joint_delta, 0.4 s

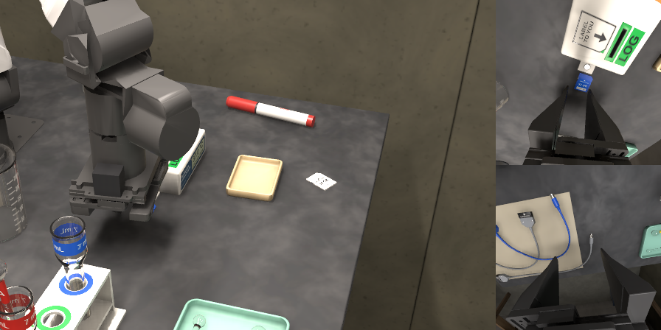R joints -1 26 71 84 87 -3, 399 -297 127, -1 5 -100, -4 100 5, 75. L joints 24 5 124 52 90 -58, 301 232 18, 0 0 -100, 99 13 0, 34. Camera 604 -421 579, -20 79 -57, 97 26 2

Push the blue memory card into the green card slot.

L461485495519500805500
